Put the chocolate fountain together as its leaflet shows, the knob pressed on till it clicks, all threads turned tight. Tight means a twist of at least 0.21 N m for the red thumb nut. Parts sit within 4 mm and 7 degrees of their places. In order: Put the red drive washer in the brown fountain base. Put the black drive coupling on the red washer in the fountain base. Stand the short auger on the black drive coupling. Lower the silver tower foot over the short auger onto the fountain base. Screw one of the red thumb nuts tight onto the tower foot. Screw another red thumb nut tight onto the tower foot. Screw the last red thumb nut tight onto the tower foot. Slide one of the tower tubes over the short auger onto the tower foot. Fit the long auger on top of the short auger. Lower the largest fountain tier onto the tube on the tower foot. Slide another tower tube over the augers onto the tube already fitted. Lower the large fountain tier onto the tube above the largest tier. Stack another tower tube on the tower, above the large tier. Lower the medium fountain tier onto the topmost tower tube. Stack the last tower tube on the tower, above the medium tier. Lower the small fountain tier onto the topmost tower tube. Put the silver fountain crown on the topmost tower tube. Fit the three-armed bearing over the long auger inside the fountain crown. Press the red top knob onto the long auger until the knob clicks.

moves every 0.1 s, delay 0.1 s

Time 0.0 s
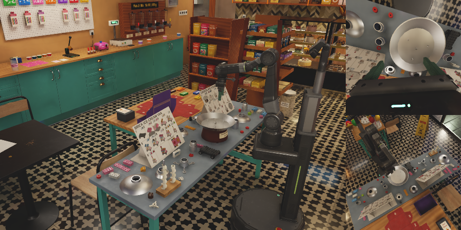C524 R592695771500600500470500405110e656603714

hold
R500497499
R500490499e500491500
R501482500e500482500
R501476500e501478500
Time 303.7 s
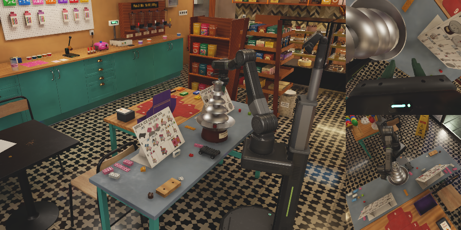C524 R597692790500600500486500599046e615602704

B485460500
B482452500
R501499499 B480446500
B478442499
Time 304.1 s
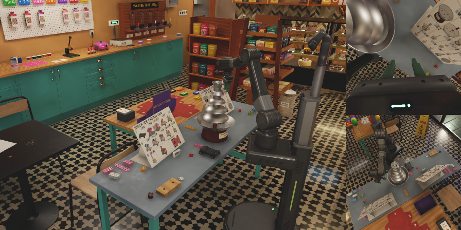C524 R612692809500600500487500599046e630602723

B477440499
B477440500
B478442500
B479445500
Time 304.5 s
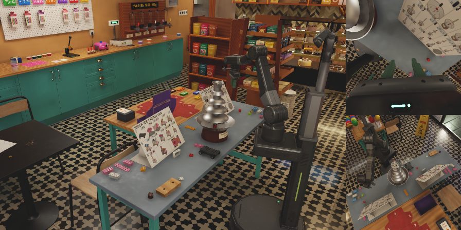C524 R627692829500600500487500599046e643602740

B481450500
B484457500
B487465500
B491475500
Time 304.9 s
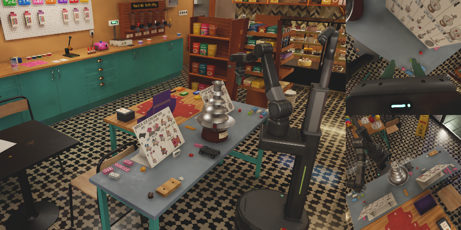C524 R642692848500600500487500599046e660601762

B495485500
hold
hold
hold
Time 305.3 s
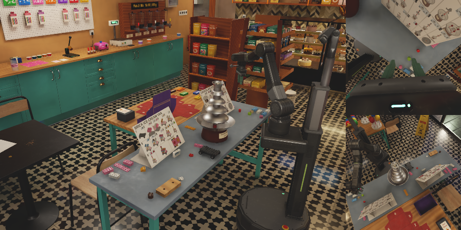C524 R645692851500600500487500599046e663601765

hold
hold
hold
hold
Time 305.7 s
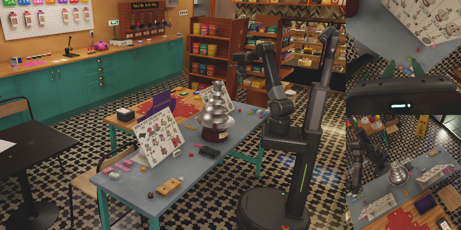C524 R644692851500600500487500599046e662602765

R501504501
R503511504
R505522509
R507531514
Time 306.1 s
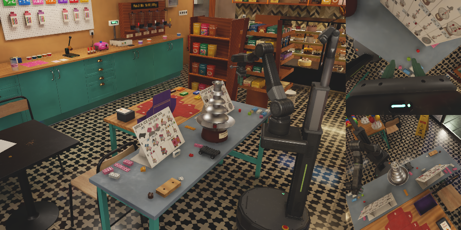C524 R646698853500600500487500599046e662604769

R509541519
R510547522
R511550523
R511550523
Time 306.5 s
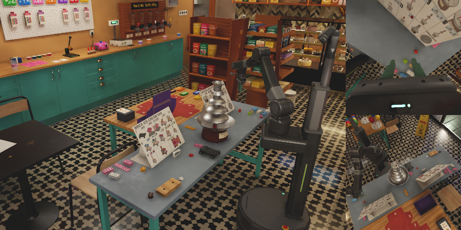C524 R650718863500600500487500599046e661615782

R511550522
R510550523
R510550523
R511549522
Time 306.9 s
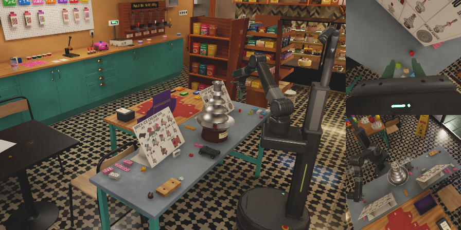C524 R654741874500600499487501599046e661632796

R509543519
R508535516
R506523511
R504514506
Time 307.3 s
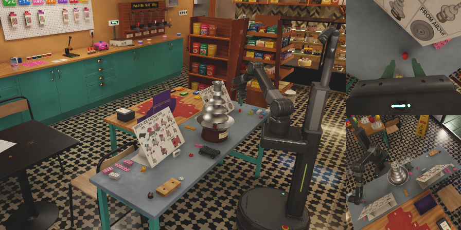C524 R658757881500600500487500599046e661647804

hold
R500501500
hold
hold
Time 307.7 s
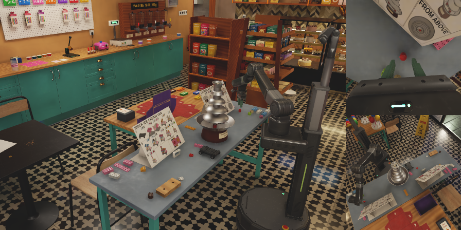C524 R658759882500600500487500599046e661648805

R501504499
R501510498500499500500
R501518498
R501523499
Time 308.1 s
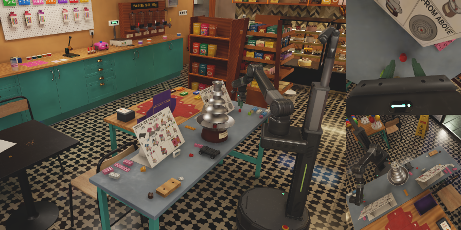C524 R658762882500600500486500599046e661650805

R501521499
R501514499
R500506499
hold
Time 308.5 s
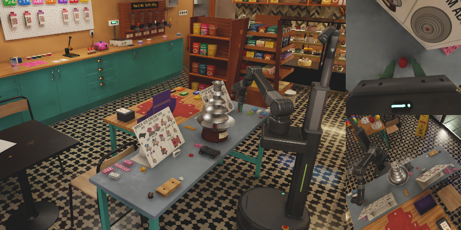C524 R658770882500600500486500599046e661656807

hold
hold
R501499499500500501460
R501499499500500501460
R501499499501500500460
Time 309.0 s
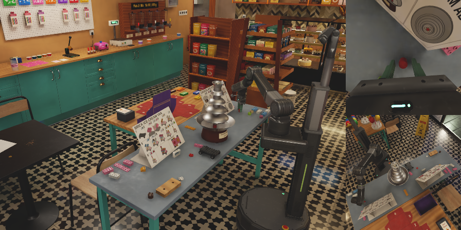C524 R658770882499600500486500599046e661656808

hold
R500498498500500500469
hold
R500499499
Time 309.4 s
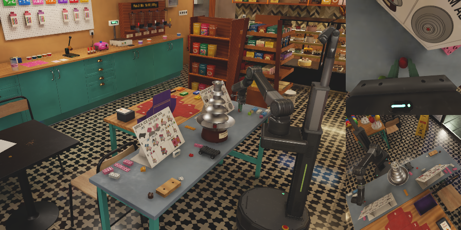C524 R658770882500600500486500599023e661656807

hold
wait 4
R501492499
R500483498
R496470491
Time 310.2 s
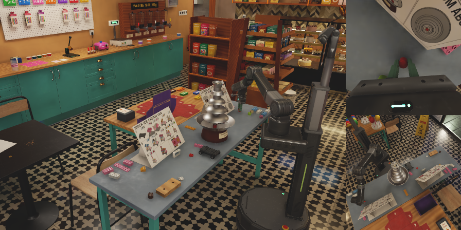C524 R658768882500600500486500599023e661655807

R490460483
R484453474
R481451467
R479450463
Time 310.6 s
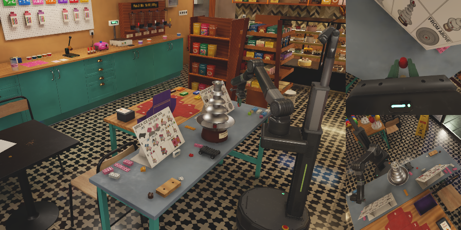C524 R653751874500600501486499599023e659640800

R478450462
R478451462
R479452462
R478452462
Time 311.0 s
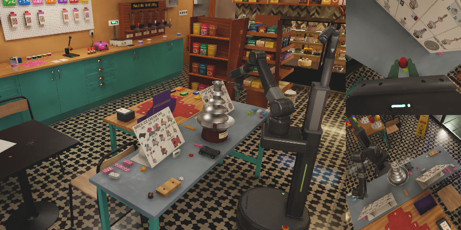C524 R643729857500600501486499599023e656619784

R478452461
R478453460
R477454460
R477455460
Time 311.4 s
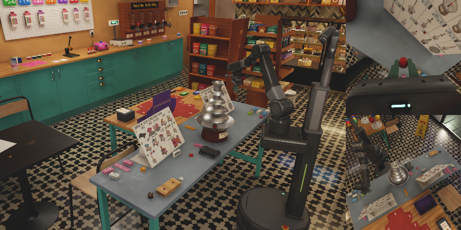C524 R633709841500600501486499599023e656604766

R477455459
R477456458
R477457457
R476458457
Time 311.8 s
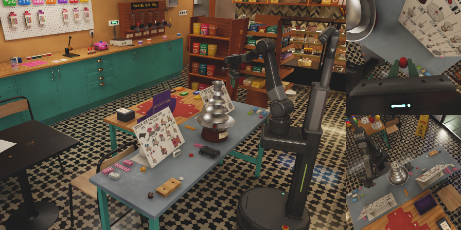C524 R622689823500600501486499599023e658594748

R476458456
R475459455
R475461454
R475463454
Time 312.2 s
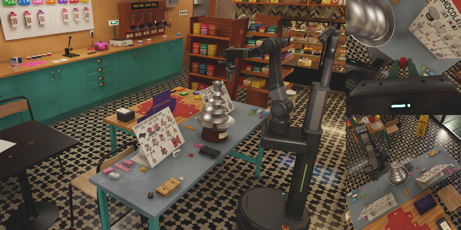C524 R611671804500600501486499599023e662588732

R474464453
R473467451
R472470450
R471473449
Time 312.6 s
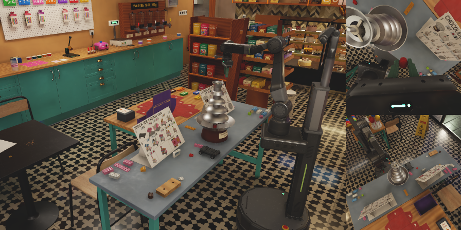C524 R599656783500600501486499599023e666585722

R471478448
R473486451
R476494457
R482498469
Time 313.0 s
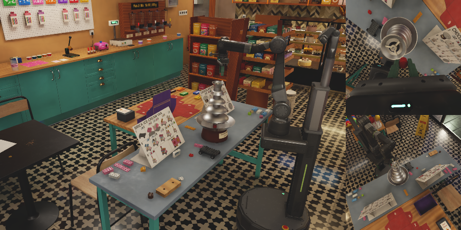C524 R585648759500600501486499599023e667584715

R489500481
R496500492
hold
hold
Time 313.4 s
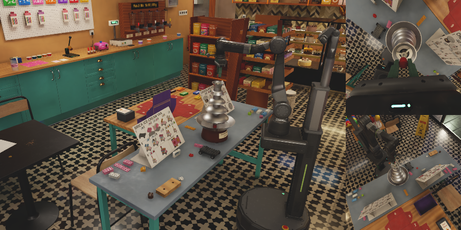C524 R582648754500600500486500599023e666584714

hold
hold
R499504501
R498508502
R499510502
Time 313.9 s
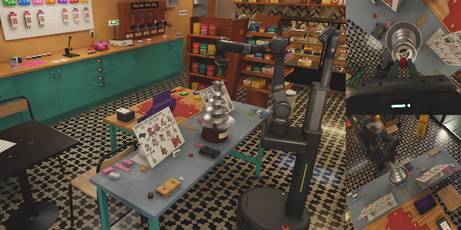C524 R582648754500600500486500599023e665584714

R500509501
R501505500
hold
hold
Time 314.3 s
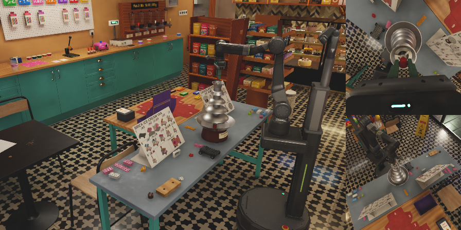C524 R581652755500600500486500599023e664584714

R501504499
R501509499
R501511500
R501509500
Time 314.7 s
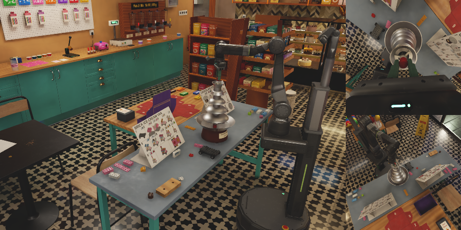C524 R582655755500600500486500599023e664584714

R501505500
hold
hold
R500506499
R500509499
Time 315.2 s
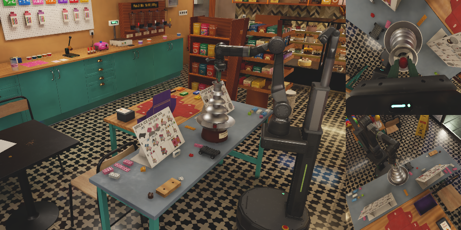C524 R582657755499600500486500599023e664584714

R501513499
R500516500
R500514500
R499510500
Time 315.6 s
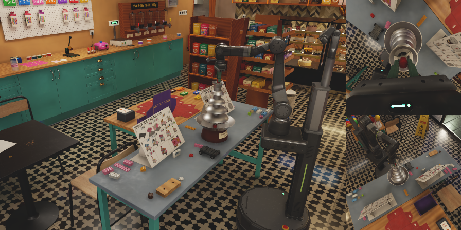C524 R582657755499600501486499599023e664584714

R499505500
R500501500
hold
hold
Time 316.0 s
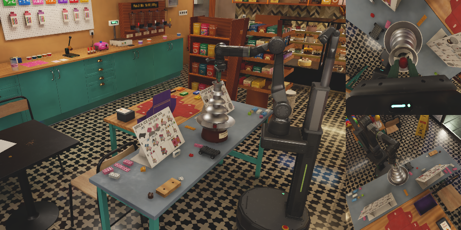C524 R581657755499600500486500599023e664585714

R501500499499500500518
hold
hold
hold
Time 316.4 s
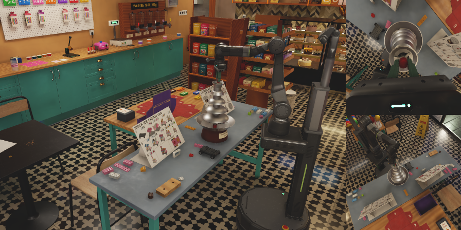C524 R582657755499600500486500599023e664585715

hold
R501500500500500500500
hold
hold
R500493500
